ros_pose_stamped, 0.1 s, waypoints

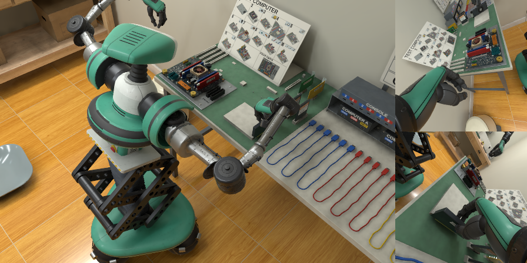R 439 -359 924, 26 3 -97, -1 100 3, 10, tips 15 33 124, 23 59 126, 6 59 125, -10 42 56, -22 42 51. L 456 368 1019, 0 1 -100, -49 87 1, 6, tips 15 -37 125, 23 -57 126, 6 -57 125, -10 -40 66, -21 -39 60. Base. Camera -412 -952 1964, 43 51 -74, 76 -65 -1
right_pose: {position: {x: 0.4385, y: -0.3591, z: 0.9235}, orientation: {x: -0.003, y: 0.992, z: 0.013, w: 0.129}}
right_gripper: {position: 0.0102}
right_thumb: {thumb_x: 0.0147, thumb_y: 0.0335, thumb_z: 0.1242}
right_index: {index_x: 0.0234, index_y: 0.0585, index_z: 0.1261}
right_middle: {middle_x: 0.0060, middle_y: 0.0589, middle_z: 0.1253}
right_ring: {ring_x: -0.0098, ring_y: 0.0419, ring_z: 0.0563}
right_little: {little_x: -0.0218, little_y: 0.0417, little_z: 0.0508}
left_pose: {position: {x: 0.4559, y: 0.3678, z: 1.0189}, orientation: {x: 0.254, y: -0.967, z: -0.004, w: 0.001}}
left_gripper: {position: 0.0055}
left_thumb: {thumb_x: 0.0151, thumb_y: -0.0366, thumb_z: 0.1248}
left_index: {index_x: 0.0234, index_y: -0.0571, index_z: 0.1256}
left_middle: {middle_x: 0.0064, middle_y: -0.0571, middle_z: 0.1252}
left_ring: {ring_x: -0.0100, ring_y: -0.0398, ring_z: 0.0660}
left_little: {little_x: -0.0211, little_y: -0.0387, little_z: 0.0597}
base: {forward: 0.0000, left: 0.0000, turn_left: 0.000}

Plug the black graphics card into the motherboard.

right_pose: {position: {x: 0.4382, y: -0.3475, z: 0.9612}, orientation: {x: -0.003, y: 0.991, z: 0.013, w: 0.130}}
right_gripper: {position: 0.0000}
right_thumb: {thumb_x: 0.0181, thumb_y: 0.0579, thumb_z: 0.1146}
right_index: {index_x: 0.0210, index_y: 0.0446, index_z: 0.1209}
right_middle: {middle_x: 0.0054, middle_y: 0.0488, middle_z: 0.1205}
right_ring: {ring_x: -0.0106, ring_y: 0.0425, ring_z: 0.0556}
right_little: {little_x: -0.0215, little_y: 0.0417, little_z: 0.0506}
left_pose: {position: {x: 0.4558, y: 0.3680, z: 1.0189}, orientation: {x: 0.248, y: -0.969, z: -0.006, w: 0.002}}
left_gripper: {position: 0.0064}
left_thumb: {thumb_x: 0.0152, thumb_y: -0.0365, thumb_z: 0.1248}
left_middle: {middle_x: 0.0064, middle_y: -0.0577, middle_z: 0.1259}
left_ring: {ring_x: -0.0100, ring_y: -0.0397, ring_z: 0.0657}
left_little: {little_x: -0.0209, little_y: -0.0387, little_z: 0.0598}
base: {forward: -0.0002, left: 0.0004, turn_left: 0.000}
